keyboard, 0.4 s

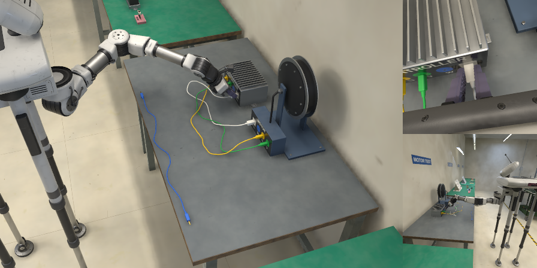R 128 1165 1495, 62 76 20, 31 0 -95, 16. Base. Camera 1222, -1 69 73, 100 1 0

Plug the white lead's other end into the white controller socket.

> a1 s1 z13
